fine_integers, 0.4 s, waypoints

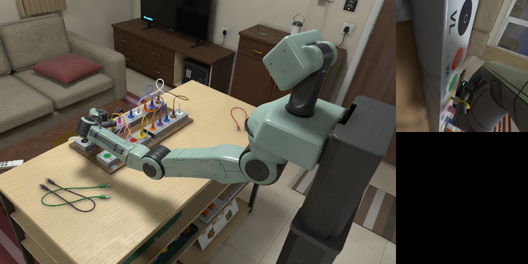R 875 -142 72, -10 -92 -38, 99 -6 -10, 0, tips 24 42 129, 25 67 131, 8 54 76, -14 52 67. Base. Camera -118 680 931, 43 -69 -58, -81 -58 9
87534,-14163,7163,15198,15217,-11202,0,2358,4198,12874,2459,6651,13095,822,5425,7573,-1382,5202,6691,0,0,0

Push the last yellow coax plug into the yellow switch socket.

87547,-14182,6944,15189,15228,-11217,3,2659,5903,11962,2860,5050,12088,824,5424,7585,-1382,5202,6791,-11,0,-1
